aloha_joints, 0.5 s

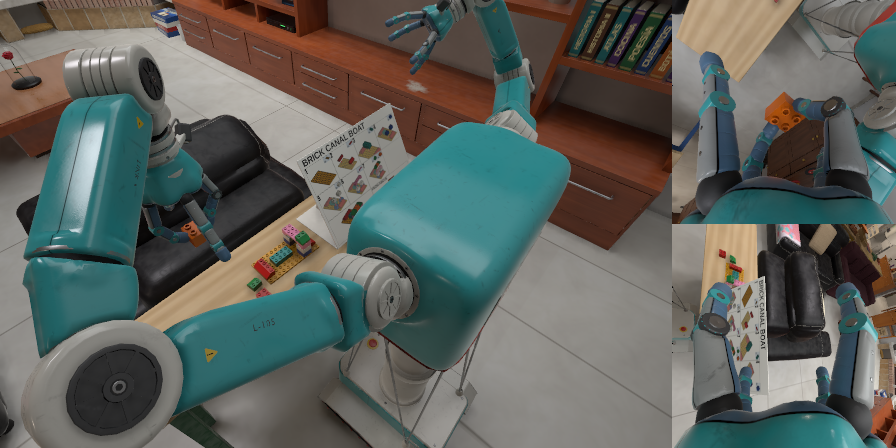R joints 37 80 24 118 -61 85 -89, 355 -307 504, 48 69 -54, 82 -58 0, 126, tips 0 -73 123, 72 0 123, 0 72 123, -72 0 123. L joints 156 98 -115 113 -45 114 -47, 262 372 480, -9 0 -100, -5 -100 1, 25, tips 0 22 122, 80 0 120, 0 -17 122, -81 0 120. Torso joints 450. Base. Camera -119 489 858, 45 -50 -74, -76 -65 -2
[2.731, 1.713, -2.004, 1.980, -0.780, 1.989, -0.812, 0.20, 0.000, 0.022, 0.122, 0.080, 0.000, 0.120, 0.000, -0.017, 0.122, -0.081, 0.000, 0.120, 0.640, 1.391, 0.414, 2.066, -1.060, 1.477, -1.552, 1.00, 0.000, -0.073, 0.123, 0.072, 0.000, 0.123, 0.000, 0.072, 0.123, -0.072, 0.000, 0.123, 0.450, 0.000, 0.000, 0.000]

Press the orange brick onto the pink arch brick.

[2.633, 1.393, -1.932, 1.944, -0.647, 1.744, -0.679, 0.08, 0.000, -0.003, 0.109, 0.084, 0.000, 0.118, 0.000, 0.015, 0.098, -0.085, 0.000, 0.117, 0.638, 1.390, 0.417, 2.066, -1.060, 1.478, -1.553, 1.00, 0.000, -0.073, 0.123, 0.072, 0.000, 0.123, 0.000, 0.072, 0.123, -0.072, 0.000, 0.123, 0.451, 0.000, 0.000, 0.000]
